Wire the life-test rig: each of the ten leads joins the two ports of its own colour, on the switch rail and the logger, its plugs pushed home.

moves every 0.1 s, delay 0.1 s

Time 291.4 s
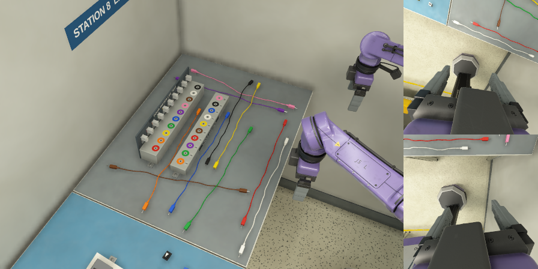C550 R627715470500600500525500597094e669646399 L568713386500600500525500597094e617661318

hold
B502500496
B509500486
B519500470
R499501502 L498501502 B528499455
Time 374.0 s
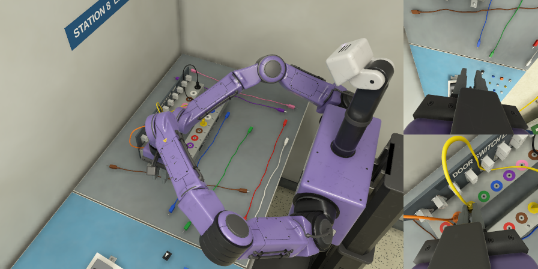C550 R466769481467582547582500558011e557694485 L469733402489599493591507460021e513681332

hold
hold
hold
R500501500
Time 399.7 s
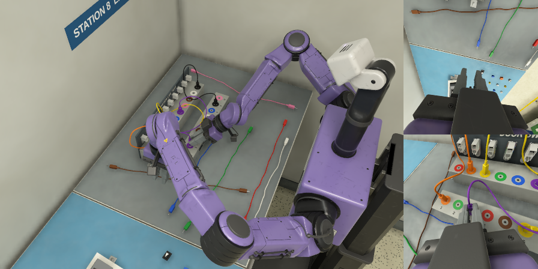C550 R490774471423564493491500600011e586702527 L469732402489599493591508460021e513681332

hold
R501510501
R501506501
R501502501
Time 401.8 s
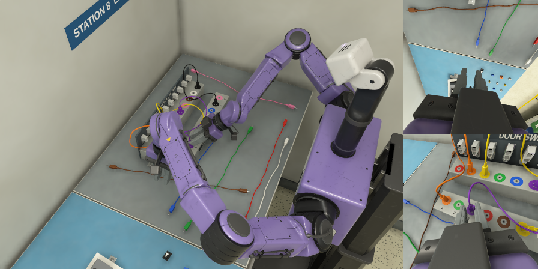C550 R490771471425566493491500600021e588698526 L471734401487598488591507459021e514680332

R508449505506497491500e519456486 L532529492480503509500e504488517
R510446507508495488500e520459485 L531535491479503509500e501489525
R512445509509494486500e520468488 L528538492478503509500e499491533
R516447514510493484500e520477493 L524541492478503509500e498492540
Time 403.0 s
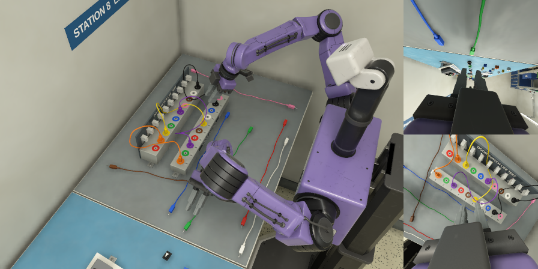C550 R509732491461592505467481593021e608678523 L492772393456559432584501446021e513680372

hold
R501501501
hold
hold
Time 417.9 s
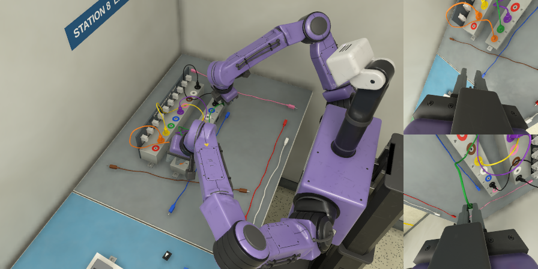C550 R520738493510595530442481579011e591670507 L477733420457586528589545496021e520678324

R452480497488511519500e493507504
R451485498488511519500e490509504
R450491499489510519500e489511504
R449497499489510520500e488514505
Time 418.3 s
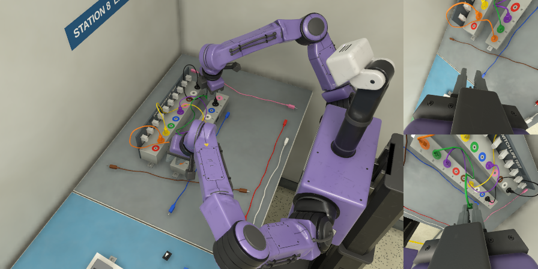C550 R505732492494598517456482588011e588672508 L477733420457586528589546496021e520678324

R450505499488510520500
R451511499488510520500
R455519500488510520500
R459527501488510519500
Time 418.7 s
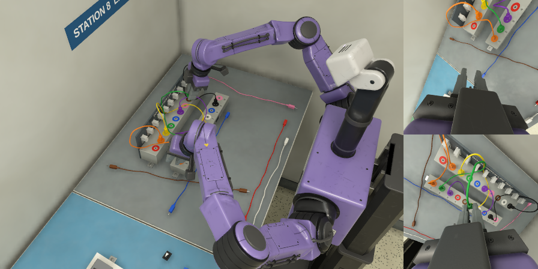C550 R488732491473596506470486594011e584677510 L477733420457586528589545496021e520678324

R465536501488510519500
R471543500489509518500e496522515
R479546500491508515500e497521514
R486545500493506512500
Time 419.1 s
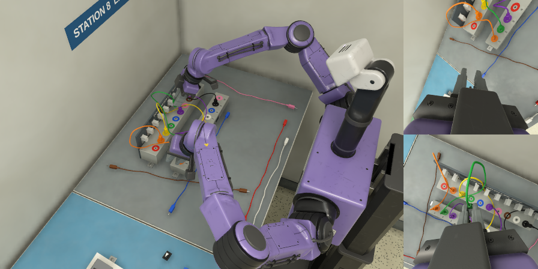C550 R475742492453588497484495599011e582683513 L477733420457586528589545496021e520678324

R492537500
R496527499498501504500
R499516499
hold
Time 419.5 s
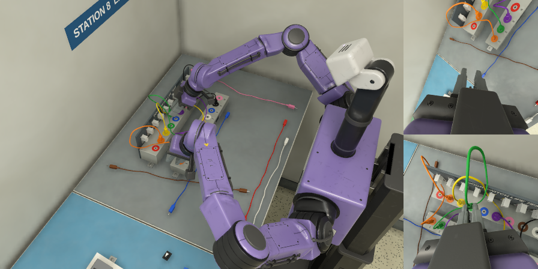C550 R471756492443582495490500599011e580688516 L477733420457586528589545496021e520678324

hold
hold
hold
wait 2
R501505498500501500500
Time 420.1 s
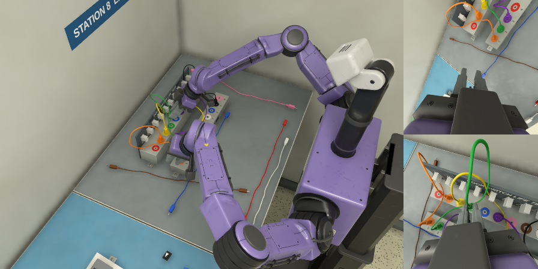C550 R471757492443582494490500599011e580689516 L477733420457586528589545496021e520678324

R502510497
R502515496
R502517497
R501516498
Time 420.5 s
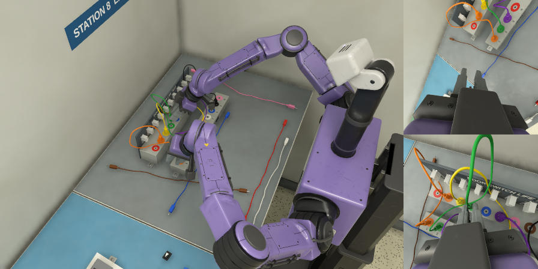C550 R471762491443582495491500600011e579689515 L477733420457586528589545496021e520678324

R501513500
R499507501
R498504503
R498501504
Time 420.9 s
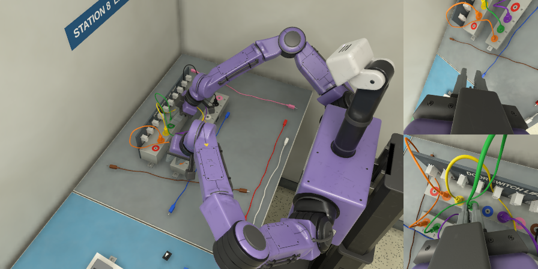C550 R471765491443582495491500600011e578690515 L477733420457586528589545496021e520678324

R498501503
R499502502
R499505501
R500511500
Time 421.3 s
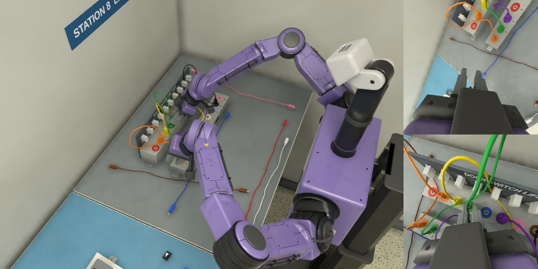C550 R471766492443582495491500600011e578691515 L477733420457586528589545496021e520678324

R500516500e496507501
R501519500500501500500e496508501
R500520500e495509501
R500519500e496507500
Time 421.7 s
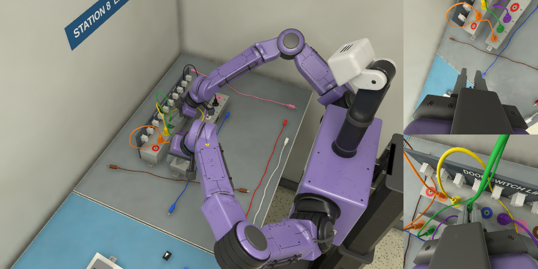C550 R471768492441581495491499600011e577692515 L478732420457586528589546496021e520678324

R500517500e496506500
R500510500e498503500
R500506500e499502500
R500502500e500501500
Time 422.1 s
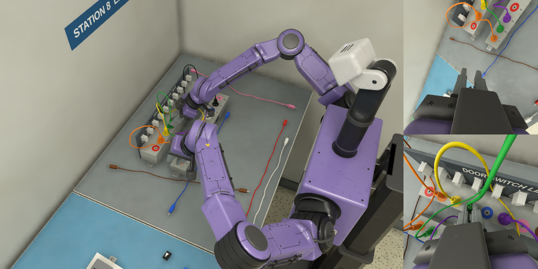C550 R471769492441580496492499600011e577692516 L478732420457586528589546496021e520677324

R500499500
R500498500
hold
hold
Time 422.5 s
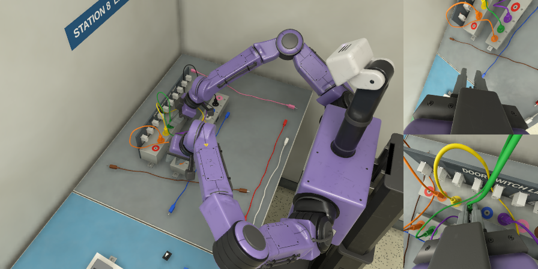C550 R471769492443582495491500600011e577692516 L477733420457586528589545496021e520678324

hold
R500498500500500500510
hold
R501499500
hold
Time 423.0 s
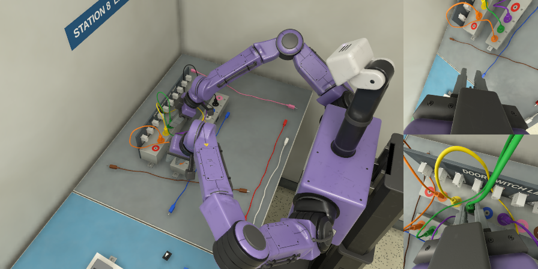C550 R471768492443582495491500600021e577692516 L477733420457586528589545496021e520678324

hold
hold
R501495500 L498500501499501501500
R502488500 L494500503497503502500
R504476501499500499500 L488501506494507504500e493502510
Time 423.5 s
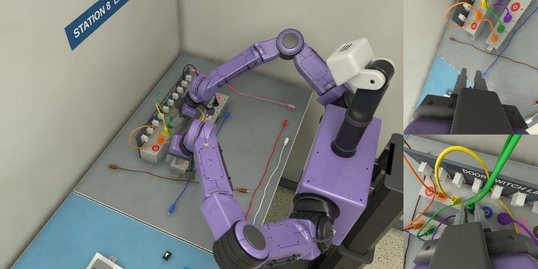C550 R471767492443582495491500600021e578691516 L476733421457586527589546495021e520677324

R507465502499500497500 L482503509492510506500
R511455503500500495500 L476505511489513508500
R515448505500501492500 L472506513488515510500
R522447507500501490500 L471508513486517511500
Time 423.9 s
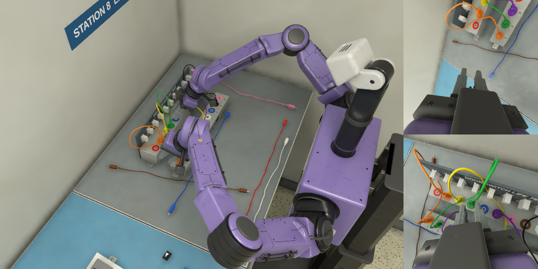C550 R474753493447584495492500600021e582686516 L469734424453585523583551477021e517678331

R528450510499502488500e518483501 L471510513486517511500
R536456514499502487500e522485504 L471512514486517511500
R542462517499502486500e525487506 L471513514486517511500
R549471520499502486500 L472514514486517511500
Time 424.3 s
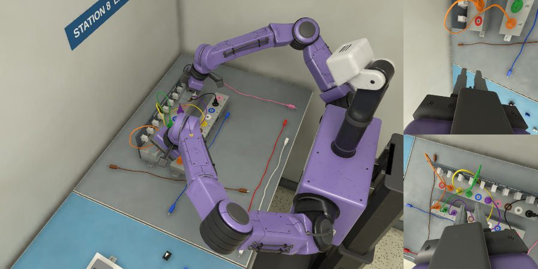C550 R483739496457590495494502600021e587682517 L460737428448583520571555455021e513679337

R553479522500501486500 L472514513486517511500
R557488524500502486500 L473515512487516511500e489513518
R558495525500502486500 L473517512487517511500
R554500523499502487500 L473518512487517512500
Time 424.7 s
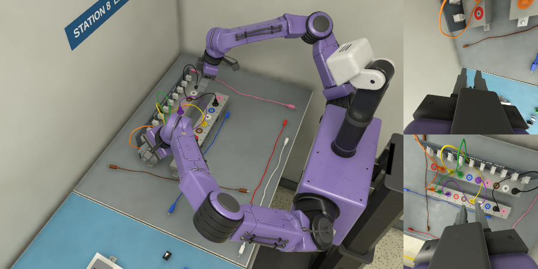C550 R504732505473596496497503600021e601678521 L449743433441579517550553431021e509684346

R548502521499501488500 L473518513486517512500
R536503516499501490500 L474519513486517511500
R525503511500501493500e512503506 L475520512486517511500
R514502506 L475521511486517511500
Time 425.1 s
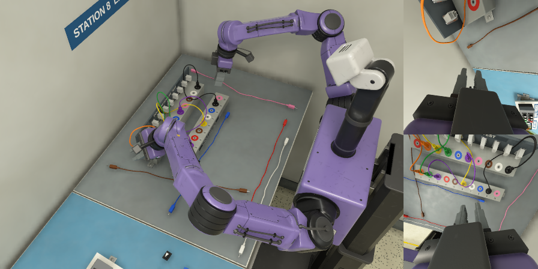C550 R516732510483598495498505600021e608678523 L441749437435574517531546417021e506687351

L475521511487517511500e491518516
L475521511487517511500e492519515
R500501500500500499500 L476522511487517511500e493519514
L477523511486517511500e494518515
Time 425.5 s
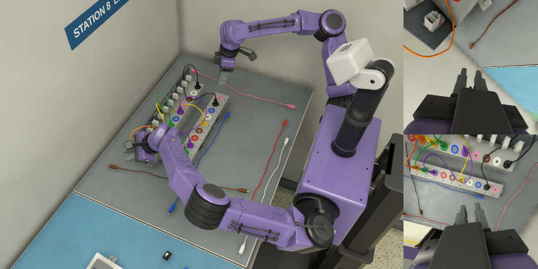C550 R519732511485599495499504600021e610679524 L432757441429568519505532405021e503694358

L478524511486517511500
L479524511486517511500
L479525510486517511500
L481525509487516510500
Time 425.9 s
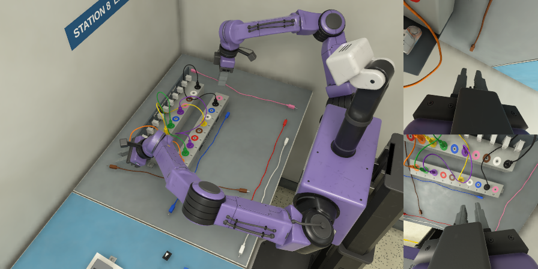C550 R519733511486599495499505600021e610679524 L424765445425562523483514403021e501700364

L484524508489514509500
L488519506492510507500
L492514504495507505500
L496508502
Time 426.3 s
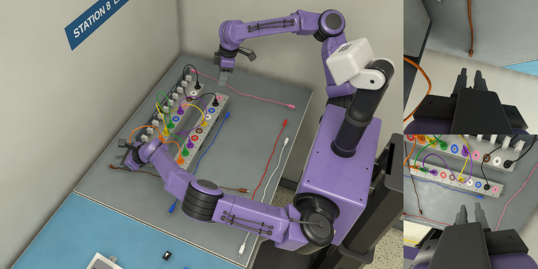C550 R519733511486599495499505600021e610679524 L420772448423559526469502405021e501704367

hold
hold
hold
L498504501500501500500
L496510502500503500500
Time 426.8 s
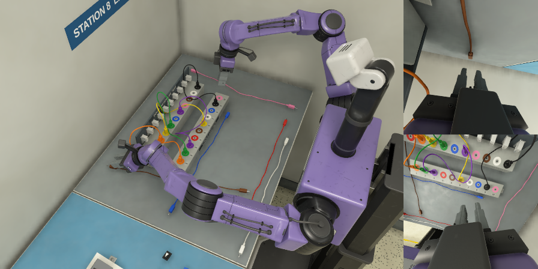C550 R519733511486599495499505600021e610679524 L419774448423558527467500405021e501706368

L493518504500504501500e498516503
L491524506500505501500e498521507
L491524507e499522510
L492521506e500520510
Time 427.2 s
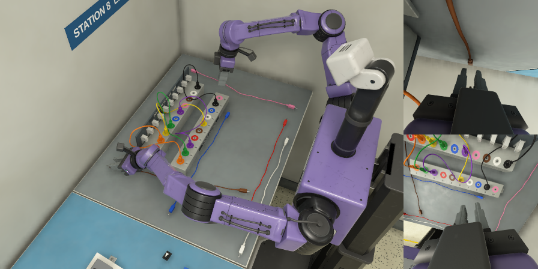C550 R519733511486599495499505600021e610679524 L417780449424557530463500407021e500710370

L495514504e501513507
L497509502
L499504501
hold
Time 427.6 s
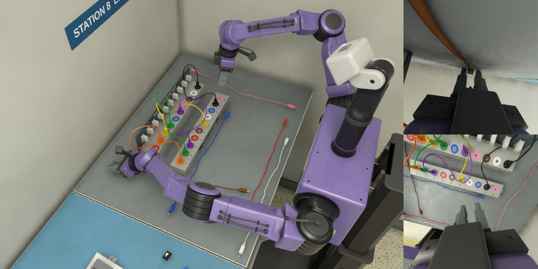C550 R519733511486599495499505600021e610679524 L415785451424557531462500407021e500715373

hold
L499501500500500500479
hold
hold
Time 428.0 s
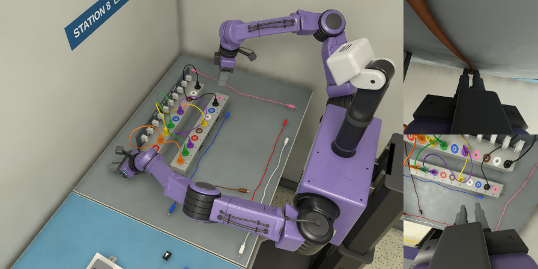C550 R519732511486599495499505600021e610679524 L415785451424557531462500407011e500716373

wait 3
L501497499501500499500
L504490499501498497500
L508479499503495495500
L512468499505492493500
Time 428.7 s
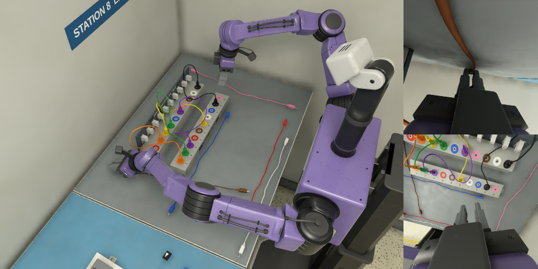C550 R519733511486599495499505600021e610679524 L415783451425558531463502407011e500715372

L516460499508490490500
L518456500509487488500e503473488
L520455501510486486500e504474490
L522456503510485485500e505477492
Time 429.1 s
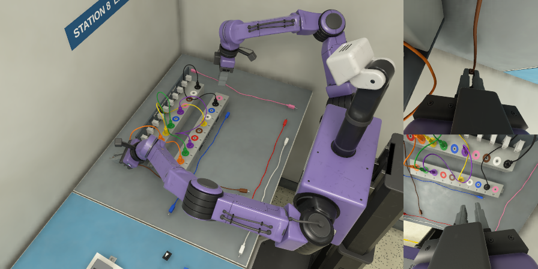C550 R519732511486599495499505600021e610679524 L420770450428564527476514404011e501706369

L523456504510485485500e506477495
L525457505510485485500e507478497
L526458506510485486500e507479500
L527459508511485486500e508481501
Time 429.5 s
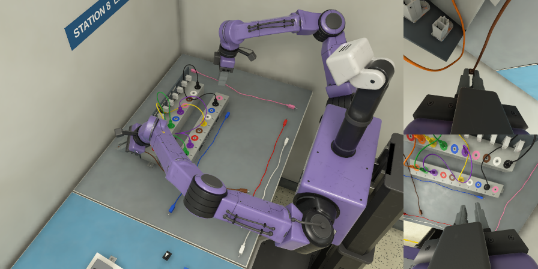C550 R519733511486599495499505600021e610679524 L428755452435573523497528404011e503698367

L529461510510485485500
L530463511510485485500
L532465512510485485500
L533467513510485486500
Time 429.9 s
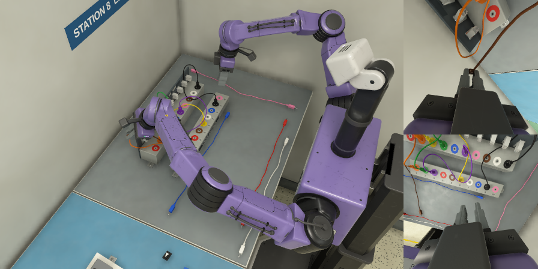C550 R519733511486599495499505600021e610679524 L438742455444580522519538410011e506691368

L534469515511485486500
L534472516511485486500
L536476517510485485500
L537479518510485485500e508491510
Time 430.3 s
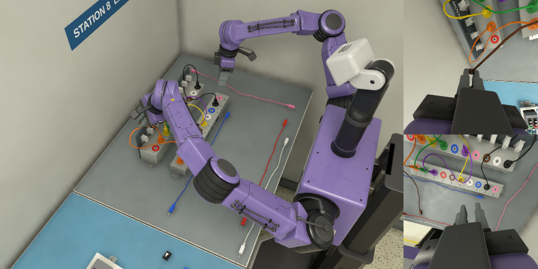C550 R519733511486599495499505600021e610679524 L450731460454586523542544421011e509685370

L538483520510485485500
L537486521511485486500
L538491522511485486500
L538494522510485486500
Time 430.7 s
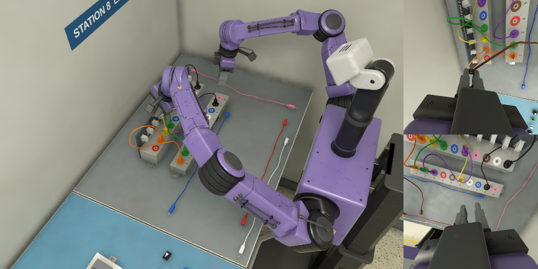C550 R519733511486599495499505600021e610679524 L463726467465590527563544436011e512682374

L538499522510485486500
L537503522510485486500
L536508522511485486500e502500504
L535512521511486485500
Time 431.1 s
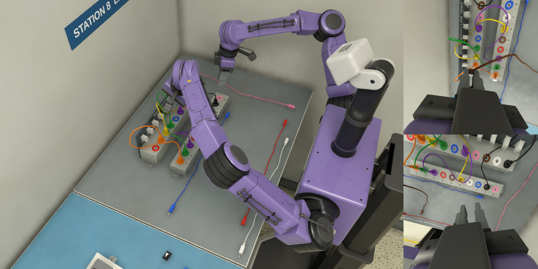C550 R519733511486599495499505600021e610679524 L477726476475591533581538456011e516679377

L533518520511486485500
L531522519511486485500
L528527518510485486500
L526531517510485486500
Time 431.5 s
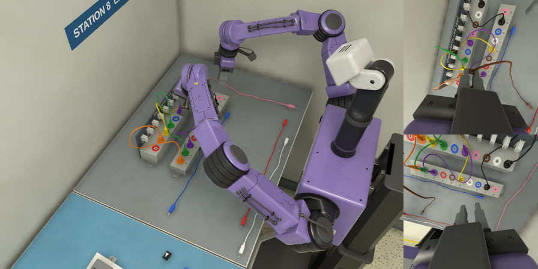C550 R519733511486599495499505600021e610679524 L488733483484590541593527476011e515680378

L522535514510485486500
L518539512511485486500
L514543509511486486500e490512498
L511545507510487487500e490514499
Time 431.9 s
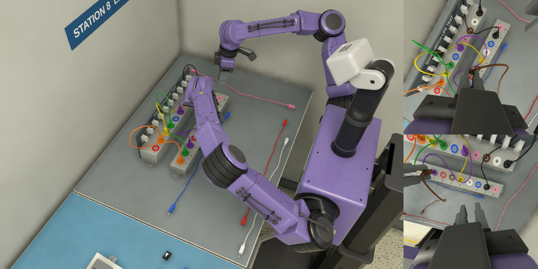C550 R519733511486599495499505600021e610679524 L494744487490587549599515494011e515681378

L508545505508489489500e491515501
L506543503506491491500
L504535502504494494500
L502524501
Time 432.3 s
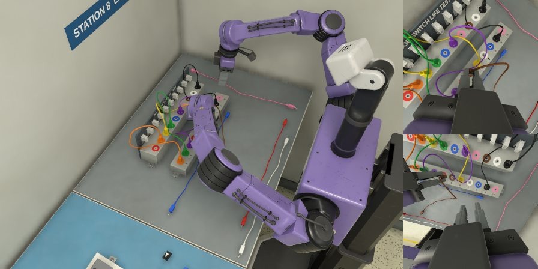C550 R519733511486599495499505600021e610679524 L497759489494583556600502507011e512686379

L501513500501499499500
hold
hold
hold
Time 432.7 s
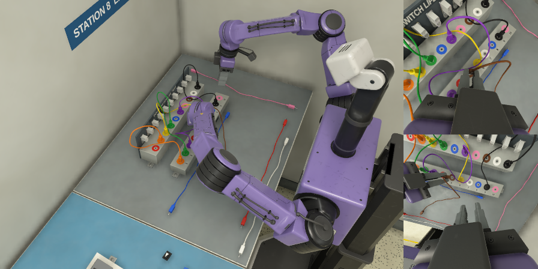C550 R519733511486599495499505600021e610679524 L497764489495582557600500509011e511688380

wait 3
L500505500501500500500
L501510500
L501517500
L500520500
L500520500
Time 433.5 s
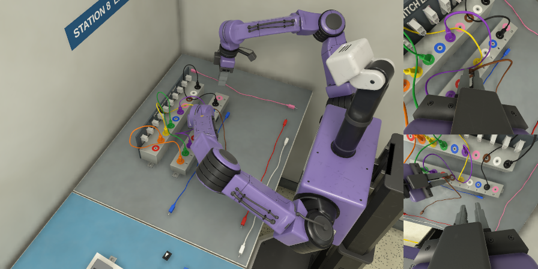C550 R519733511486599495499505600021e610679524 L498768489495582557600500509011e511689380

L500518499
L500517499
L500517499
L500518500
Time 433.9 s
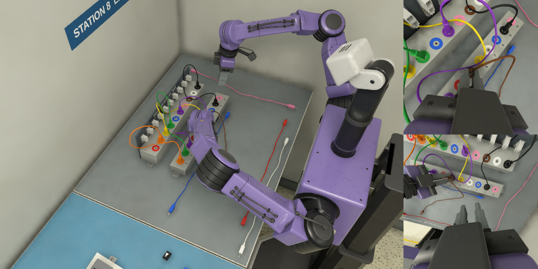C550 R519732511486599495499505600021e610679524 L498774489495581558600500509011e510691382

L500518500
hold
hold
L500510500
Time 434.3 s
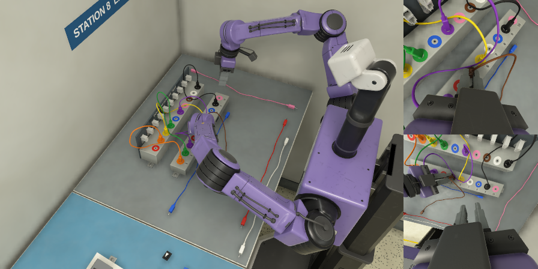C550 R519732511486599496499504600021e610679524 L498775489494580559600500509011e510692383

L500505500
L500501500e499502499
L500498500e499501499
Le498502499
